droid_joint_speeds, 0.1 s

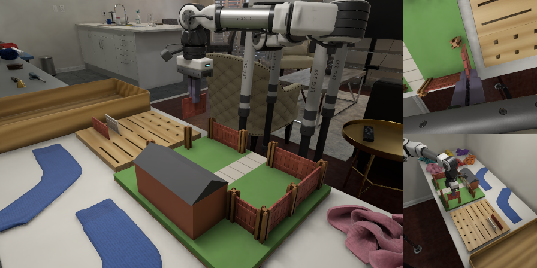R joints -61 98 83 130 79 90 -62, 603 -30 167, 0 0 -100, -13 -99 0, 3. Torso joints 604. Base. Camera 1141 483 406, -67 -60 -43, -67 74 0

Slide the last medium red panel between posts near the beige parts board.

[-0.13, -0.04, 0.07, 0.04, 0.08, -0.04, 0.02, 1.00, 0.000, 0.000, 0.000, 0.00]
